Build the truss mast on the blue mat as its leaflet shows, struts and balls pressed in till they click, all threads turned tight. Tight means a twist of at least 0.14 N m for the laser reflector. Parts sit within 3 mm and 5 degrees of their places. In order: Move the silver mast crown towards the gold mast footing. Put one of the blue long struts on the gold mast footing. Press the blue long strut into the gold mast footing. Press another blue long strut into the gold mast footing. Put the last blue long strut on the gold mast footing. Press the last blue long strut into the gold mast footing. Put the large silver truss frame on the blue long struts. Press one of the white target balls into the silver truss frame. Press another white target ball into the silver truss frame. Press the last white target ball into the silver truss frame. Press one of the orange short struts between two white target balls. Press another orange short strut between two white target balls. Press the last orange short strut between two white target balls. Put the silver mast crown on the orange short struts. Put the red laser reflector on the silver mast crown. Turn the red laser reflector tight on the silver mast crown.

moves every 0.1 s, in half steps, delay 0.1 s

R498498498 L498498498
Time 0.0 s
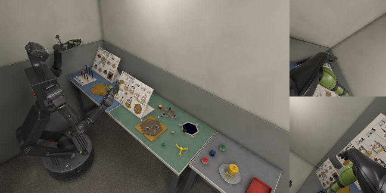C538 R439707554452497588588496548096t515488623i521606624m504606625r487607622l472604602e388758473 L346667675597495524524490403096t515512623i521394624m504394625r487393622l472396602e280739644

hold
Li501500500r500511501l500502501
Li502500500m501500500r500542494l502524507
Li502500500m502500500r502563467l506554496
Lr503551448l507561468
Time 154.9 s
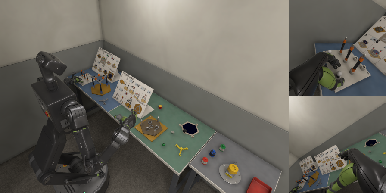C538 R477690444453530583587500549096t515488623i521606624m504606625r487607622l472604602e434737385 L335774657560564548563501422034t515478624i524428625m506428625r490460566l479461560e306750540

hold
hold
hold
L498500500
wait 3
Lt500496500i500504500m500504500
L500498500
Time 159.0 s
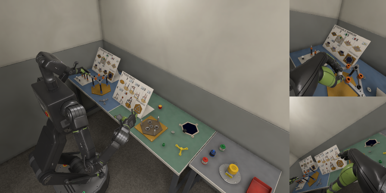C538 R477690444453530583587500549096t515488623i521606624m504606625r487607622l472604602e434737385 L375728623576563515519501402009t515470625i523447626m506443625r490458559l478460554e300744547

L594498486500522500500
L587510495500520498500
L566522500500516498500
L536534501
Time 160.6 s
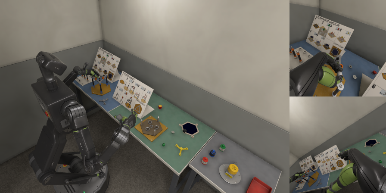C538 R477690444453530583587500549096t515488623i521606624m504606625r487607622l472604602e434737385 L396734621573569498505493400010t514470624i523447625m506443625r490459560l479460555e311742557

hold
hold
hold
hold
L498500502496500498500
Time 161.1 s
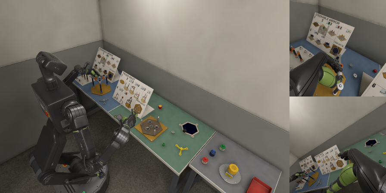C538 R477690444453530583587500549096t515488623i521606624m504606625r487607622l472604602e434737385 L396734621572570497505491401010t514470624i523447625m506443625r490459560l479460555e312741558

L496504502490500495500
L496512502492500495500
L498518500
L498514500
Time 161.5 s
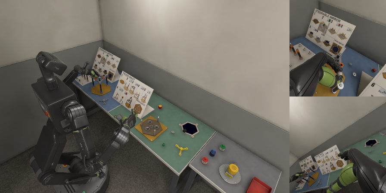C538 R477690444453530583587500549096t515488623i521606624m504606625r487607622l472604602e434737385 L395737621573568494505487401010t514470624i523447625m506443625r490459560l479460555e311742557

hold
hold
hold
L500500500t501491498i499503499m500505497
L502502500t502487497i499504499m500507497r499499498l500499498
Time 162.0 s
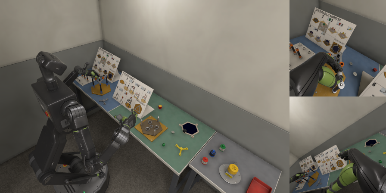C538 R477690444453530583587500549096t515488623i521606624m504606625r487607622l472604602e434737385 L395738621573568495505487401009t514470624i523447625m506443625r490459560l479460555e311743557

L500506500
L498512500t501487496i499505498m500508496r500499497
L498516500t500486496i499506498l500499498
L500522498t500484495m499509496r500499498
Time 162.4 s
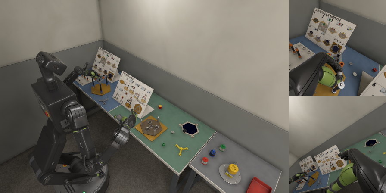C538 R477690444453530583587500549096t515488623i521606624m504606625r487607622l472604602e434737385 L395738621574567495505488401008t516469624i524448625m507444625r490458558l478459552e311743556

L500524500t500482494i498507497m499509496
L500526500t499482494
hold
L500524500t500482494i498508497m499508497
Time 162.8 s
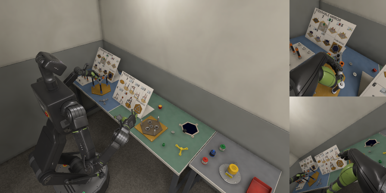C538 R477690444453530583587500549096t515488623i521606624m504606625r487607622l472604602e434737385 L395739621575566496505488401007t517468624i524447625m506444625r490457556l478458551e311743555

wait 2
L500516500
L500506500
L502498502
L502492500
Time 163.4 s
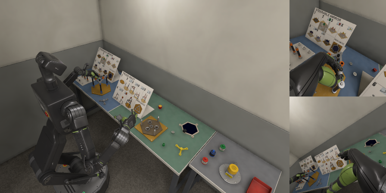C538 R477690444453530583587500549096t515488623i521606624m504606625r487607622l472604602e434737385 L395738621574567495505487401007t516468624i524447625m506444625r490457556l478458551e311743556

L500492500
Lt501486496i498506498m500507497
Lt501488497i498505498m500506497r500499499
hold
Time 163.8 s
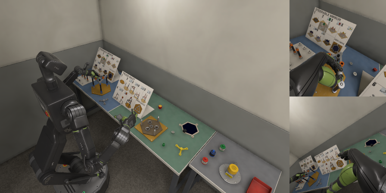C538 R477690444453530583587500549096t515488623i521606624m504606625r487607622l472604602e434737385 L395738621573568494505487401008t516468624i524447625m506444625r490456556l478458551e311743556

Lt501490497i499505498m500505497
L500500500t500497499i500502499m500502499r500501500
L500502500t500501500i500499500m500499500
Lt500503500i500497500m500497500
L500502500t500504500i500495500m500495500
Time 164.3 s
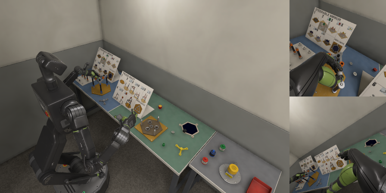C538 R477690444453530583587500549096t515488623i521606624m504606625r487607622l472604602e434737385 L395738621573568495505487401012t516471625i524445625m506442625r490457556l478458551e311743556

Lt500513499i500481500m500485499r500501502l501502502
Lt500509500i500485500m500486500r500502506l500501503
Lt500504500i500489500m500491500r500502505l501502506
L498498500m500498500l500501505
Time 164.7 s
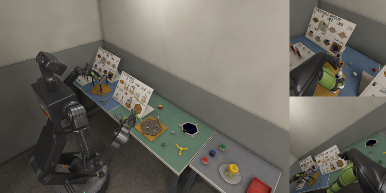C538 R477690444453530583587500549096t515488623i521606624m504606625r487607622l472604602e434737385 L396738621573568495505487401036t515480624i524429625m506428625r490460561l478460555e311743556

L486488499t500498500r500500502l500500503
L468472501r500500502l500500502
L451468508500498500500r500500502
L441472515502494500500r500500502
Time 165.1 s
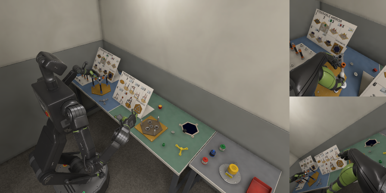C538 R477690444453530583587500549096t515488623i521606624m504606625r487607622l472604602e434737385 L388733622574568496506487401035t516478624i524429625m506428625r490460564l478461559e308741557

L429488528502484498500r500500502l500500501
L418506539504476498500r500500502
L414520543504470498500
L414530545504468500500
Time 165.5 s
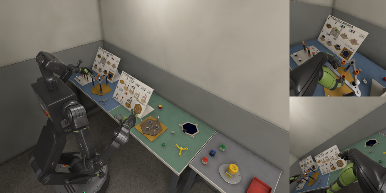C538 R477690444453530583587500549096t515488623i521606624m504606625r487607622l472604602e434737385 L371735631574567511524490403035t516478624i524429625m506428625r490460566l478460559e301742552

L418538545504468500500e481512464
L420544543504470500500
L422548542506470501500
L424550540506468501500
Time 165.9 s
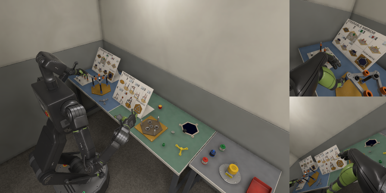C538 R477690444453530583587500549096t515488623i521606624m504606625r487607622l472604602e434737385 L355743639570566527542493410035t516478624i524429625m506428625r490460566l478460559e298745544

L424552540504468500500
L424550542504468500500
L424550542506468501500
L426550542506468502500e517512489
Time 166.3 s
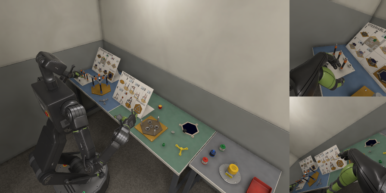C538 R477690444453530583587500549096t515488623i521606624m504606625r487607622l472604602e434737385 L339754649561565545562496421035t516478624i524429625m506428625r490460566l478460559e301749539

L426550540504470502500e520510498
L428548540504470502500e528510502
L437544537504472500500
L449534530504478502500
